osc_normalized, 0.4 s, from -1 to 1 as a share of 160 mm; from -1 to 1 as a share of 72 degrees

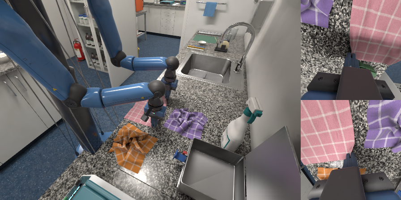R 467 -7 20, -2 0 -100, 100 2 -2, 2. L 463 234 20, -2 0 -100, -100 -2 2, 3. Base. Camera 614 -431 580, -28 70 -66, 93 38 1

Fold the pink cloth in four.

[-0.003, 0.002, 0.112, 0.001, 0.002, 0.000, 0.91, 0.002, -0.004, 0.112, 0.000, 0.000, 0.000, 0.88, 0.000, 0.000, 0.000]
